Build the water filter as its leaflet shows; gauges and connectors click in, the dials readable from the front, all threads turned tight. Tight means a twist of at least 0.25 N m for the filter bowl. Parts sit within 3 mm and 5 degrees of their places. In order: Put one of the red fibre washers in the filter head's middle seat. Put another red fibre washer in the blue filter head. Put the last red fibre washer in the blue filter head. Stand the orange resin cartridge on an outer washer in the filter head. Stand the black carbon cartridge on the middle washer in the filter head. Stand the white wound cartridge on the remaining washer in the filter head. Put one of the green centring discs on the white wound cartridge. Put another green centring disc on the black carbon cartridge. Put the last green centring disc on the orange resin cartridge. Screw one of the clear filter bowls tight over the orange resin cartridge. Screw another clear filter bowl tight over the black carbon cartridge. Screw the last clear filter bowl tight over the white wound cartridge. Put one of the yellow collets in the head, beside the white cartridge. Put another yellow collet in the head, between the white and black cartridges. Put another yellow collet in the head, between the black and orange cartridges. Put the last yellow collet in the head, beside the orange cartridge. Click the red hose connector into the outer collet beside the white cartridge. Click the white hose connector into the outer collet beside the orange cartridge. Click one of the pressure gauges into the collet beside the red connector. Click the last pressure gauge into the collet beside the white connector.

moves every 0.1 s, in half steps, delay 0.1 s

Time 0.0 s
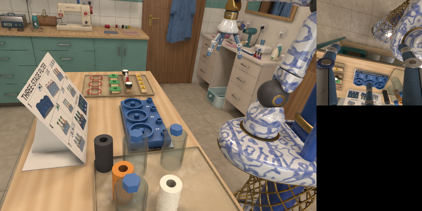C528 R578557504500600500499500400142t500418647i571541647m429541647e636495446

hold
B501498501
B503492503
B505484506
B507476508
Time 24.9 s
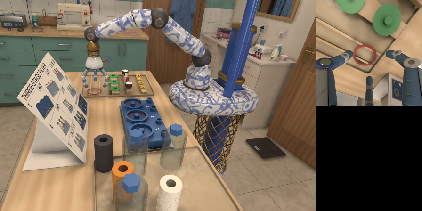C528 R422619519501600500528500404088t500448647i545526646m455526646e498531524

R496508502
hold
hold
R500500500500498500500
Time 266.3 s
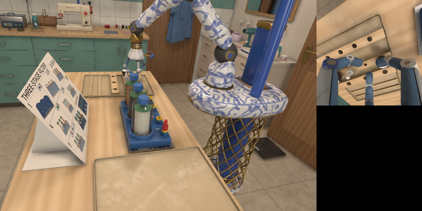C528 R471608546501600499433500426033t500475632i521512632m479512632e528500518

R436510584502506504500e450556538
R453520557502502504500
R476528531
R490518510
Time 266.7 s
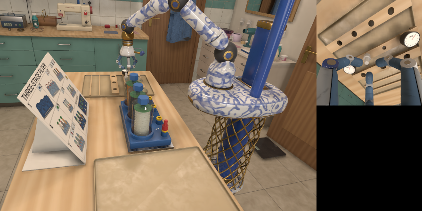C528 R459612561501600500429500430033t500475632i521512632m479512632e520510525

R496506502
hold
hold
R499526498
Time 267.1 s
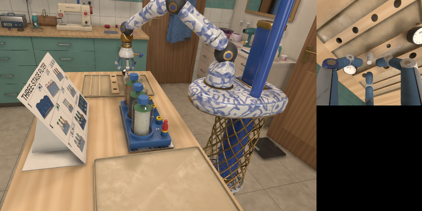C528 R459613562500600500429500429033t500475632i521512632m479512632e520511525

R497552499
R498556501
R501546502
R503526501
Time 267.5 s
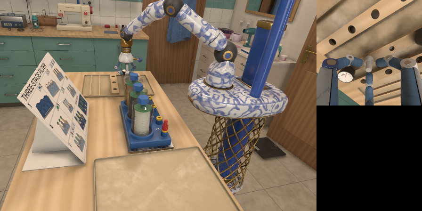C528 R458623562500600500429500429033t500475632i521512632m479512632e516516526

R500508500
hold
hold
R500500500t500506500i496497500m505497500
Ri491495500m509495500
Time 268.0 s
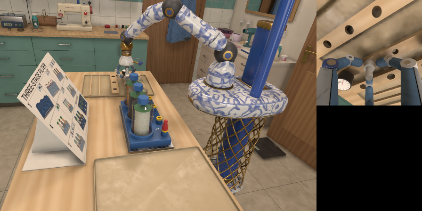C528 R458625562500600500429500429033t500475632i521512632m479512633e516516527

Ri494496500m504497500
Rt500503500i496498500m504497500
Rt500500499i497498498m503498498
Rt500505496i491494493m510495493
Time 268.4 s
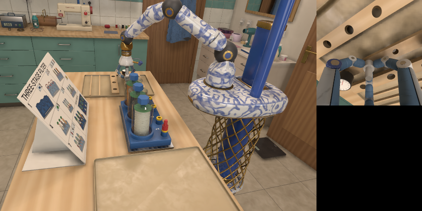C528 R458625562500600500429500429021t500481633i516509633m484509633e516516527

Rt500510493i485491488m516491488
Rt500512492i484491487m516491487
R500490500t500511493i484492488m515492488
R500474500m515492489
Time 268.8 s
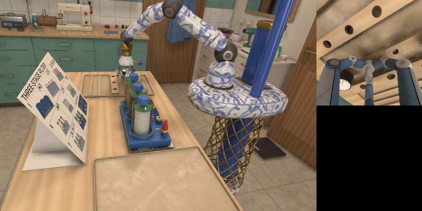C528 R458625562500600500429500429018t500481631i515508632m486508631e516516526

R503456496
R506444490m515491489
R519444467498500501500
R537458434497500504500
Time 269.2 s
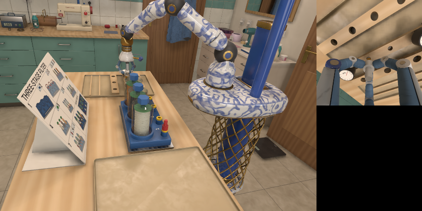C528 R459615560499600500429500430018t500481631i515508632m486508631e521509524

R552468406498500505500e554436444
R559474394
R561478390497500504500
R563486389497500504500
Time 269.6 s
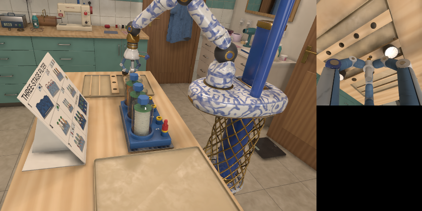C528 R470609541495600499429496430018t500481631i515508632m486508631e534495512

R564490386498500505500
R562492387498500505500
R563492389497500504500
R561492390497500504500
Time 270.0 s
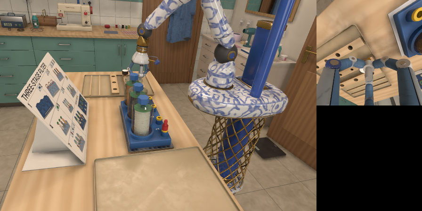C528 R483606516490600498429492430018t500481631i515508632m486508631e548486504

R561494390497498504500
R558494396497498504500
R547504418e536492474
R529518448498500501500
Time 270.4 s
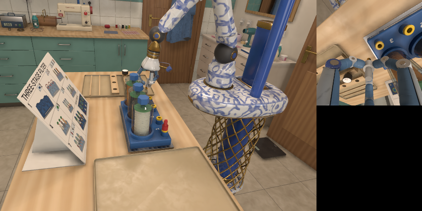C528 R495605494487599497430489429018t500481631i515508632m486508631e559483499

R515522474
hold
R502502499
hold
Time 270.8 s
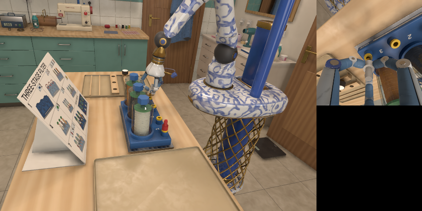C528 R498608489486599497430488430018t500481631i515508632m486508631e559483497

hold
R498502501
R496506500
R494508501
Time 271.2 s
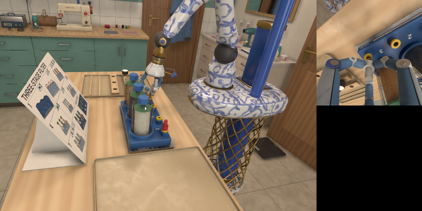C528 R498609489487599497430488430018t500481631i515508632m486508631e558484497

R498506501
R501504502
R504502503
R503502501502500495500
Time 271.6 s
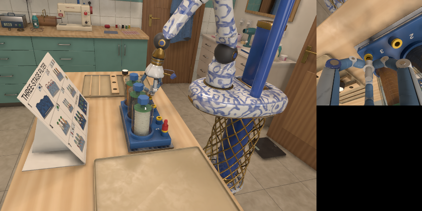C528 R498610489486599497430488430018t500481631i515508632m486508631e557484496

R499504498502500487500
R495506498505500484500
R493506499507500483500
R495504498504500486500
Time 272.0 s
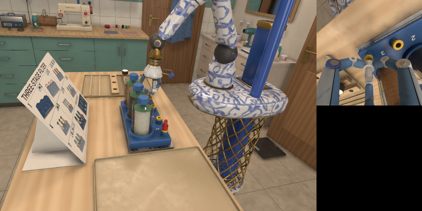C528 R498611489497600500429498429018t500481631i515508632m486508631e553487493

hold
hold
hold
R500508500
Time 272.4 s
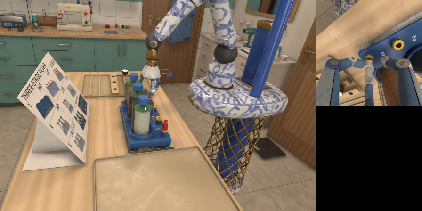C528 R497612489500600500429500429018t500481631i515508632m486508631e552488492

R500518500
R500522500i484490488m514491489
R500524500
R500522500
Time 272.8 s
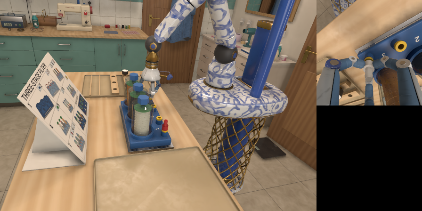C528 R497615489500600500429500429018t500481630i515508631m486508631e550489492

R500524500
R498522501i484492489m516492489
R500512500
R501500502
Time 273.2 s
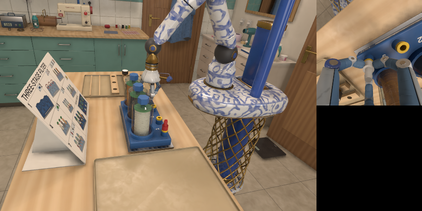C528 R497616489500600500429500429019t500481630i515508631m486507631e549490491

R501492502
R500490500
R500492500
hold
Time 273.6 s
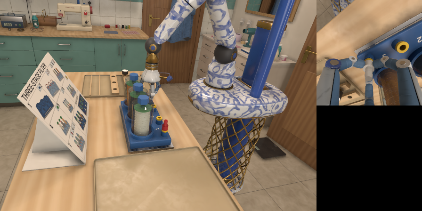C528 R497616489500600500429500429018t500481631i515508632m486508632e549490492

hold
R500492500t500505497i491495494m508495494
Rt500500499i499500500m501500500
R500490500t500499500i501500500m499500500
R500488500t500499500i501501500m499501500
R500474500t500498499i502501499m498501499
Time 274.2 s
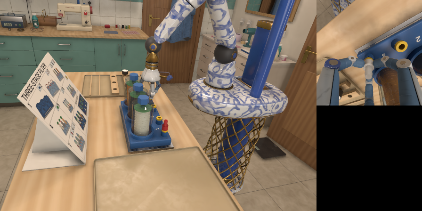C528 R497614489500600500429500429022t500479632i516509633m485508633e550489492

R499458503t500498499i502501499m498501499
R497444506500498500500t500492500i508505500m491505500
R491440514500492500500t500490501i510506500m489507500
R471462538502482499500
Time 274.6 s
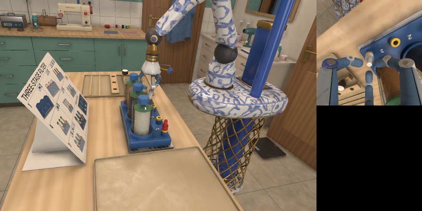C528 R496603490500600500431500428036t500472632i522513632m478512632e556485496

R449490566501474497500t500496501i505503500m495503500e468512513
R434512583499470498500
R429520593500468500500
R429524595501466502500
